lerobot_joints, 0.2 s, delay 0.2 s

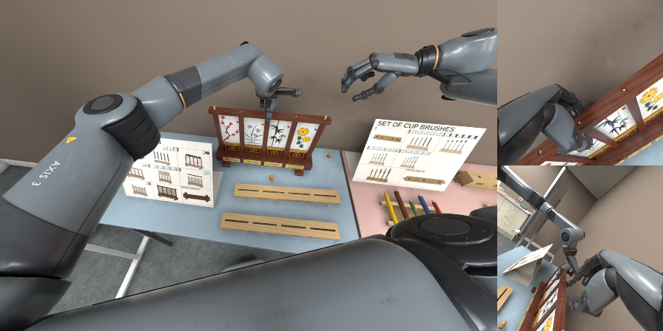R joints 35 115 -59 92 7 66 76, 499 -402 452, 24 43 -87, 44 75 49, 31, tips 17 23 124, 26 70 124, 6 70 124, -13 40 67. L joints 90 9 -71 49 -117 61 -137, 629 -205 310, 0 -1 -100, -94 35 0, 44, tips 17 -16 124, 26 -77 125, 6 -77 124, -13 -40 66. Torso joints 759. Base. Head -12 55. Camera 121 -15 723, 56 -12 -82, -21 -98 0
{"right_j1.pos": 35.4, "right_j2.pos": 114.6, "right_j3.pos": -59.4, "right_j4.pos": 92.4, "right_j5.pos": 7.0, "right_j6.pos": 65.7, "right_j7.pos": 76.5, "right_grip.pos": 32, "right_thumb_x.pos": 16.5, "right_thumb_y.pos": 23.1, "right_thumb_z.pos": 123.6, "right_index_x.pos": 25.6, "right_index_y.pos": 70.1, "right_index_z.pos": 124.4, "right_middle_x.pos": 5.6, "right_middle_y.pos": 70.2, "right_middle_z.pos": 124.5, "right_ring_x.pos": -13.1, "right_ring_y.pos": 40.1, "right_ring_z.pos": 66.8, "left_j1.pos": 89.9, "left_j2.pos": 9.1, "left_j3.pos": -70.8, "left_j4.pos": 49.1, "left_j5.pos": -116.9, "left_j6.pos": 60.7, "left_j7.pos": -137.3, "left_grip.pos": 46, "left_thumb_x.pos": 16.6, "left_thumb_y.pos": -16.3, "left_thumb_z.pos": 123.6, "left_index_x.pos": 26.3, "left_index_y.pos": -77.2, "left_index_z.pos": 125.0, "left_middle_x.pos": 5.6, "left_middle_y.pos": -77.0, "left_middle_z.pos": 124.4, "left_ring_x.pos": -13.1, "left_ring_y.pos": -40.4, "left_ring_z.pos": 66.3, "t1.pos": 759.1, "forward.pos": 0.0, "left.pos": 0.0, "turn_left.pos": 0.0, "pan.pos": -11.9, "tilt.pos": 55.0}

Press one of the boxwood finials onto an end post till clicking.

{"right_j1.pos": 35.4, "right_j2.pos": 114.7, "right_j3.pos": -59.5, "right_j4.pos": 92.5, "right_j5.pos": 7.1, "right_j6.pos": 65.7, "right_j7.pos": 76.4, "right_grip.pos": 32, "right_thumb_x.pos": 16.6, "right_thumb_y.pos": 23.3, "right_thumb_z.pos": 123.5, "right_index_x.pos": 25.8, "right_index_y.pos": 70.5, "right_index_z.pos": 124.5, "right_middle_x.pos": 5.6, "right_middle_y.pos": 70.3, "right_middle_z.pos": 124.4, "right_ring_x.pos": -13.3, "right_ring_y.pos": 40.1, "right_ring_z.pos": 66.6, "left_j1.pos": 91.9, "left_j2.pos": 12.6, "left_j3.pos": -70.7, "left_j4.pos": 56.6, "left_j5.pos": -116.7, "left_j6.pos": 64.1, "left_j7.pos": -133.2, "left_grip.pos": 46, "left_thumb_x.pos": 16.8, "left_thumb_y.pos": -16.1, "left_thumb_z.pos": 123.5, "left_index_x.pos": 26.0, "left_index_y.pos": -77.1, "left_index_z.pos": 125.0, "left_middle_x.pos": 5.6, "left_middle_y.pos": -77.6, "left_middle_z.pos": 124.4, "left_ring_x.pos": -13.2, "left_ring_y.pos": -40.4, "left_ring_z.pos": 66.5, "t1.pos": 759.1, "forward.pos": 0.0, "left.pos": 0.0, "turn_left.pos": 0.0, "pan.pos": -12.0, "tilt.pos": 55.0}
